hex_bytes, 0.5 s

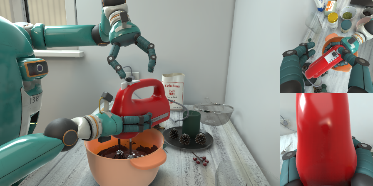R -11 237 607, 67 10 74, 74 -1 -67, 70, tips 0 -43 146, 12 43 147, -12 45 147. L -9 95 584, 30 77 -56, -95 24 -17, 60, tips 0 40 146, 12 -38 146, -12 -38 147. Base. Camera 1195, 0 27 96, 100 0 0

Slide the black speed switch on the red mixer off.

8008008008008008008F38008008008008008008008008007697507DB800800800856800800800800800800800800800800800800
